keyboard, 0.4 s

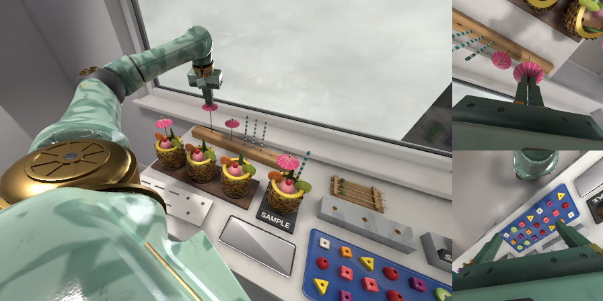R 353 318 -15, 0 100 1, -62 -1 78, 110. L -66 314 631, 6 97 22, -97 0 25, 5. Base. Head 52 42. Camera 569, 0 68 74, 100 0 0

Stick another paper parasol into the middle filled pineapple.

L> a26 r32 s85 x5
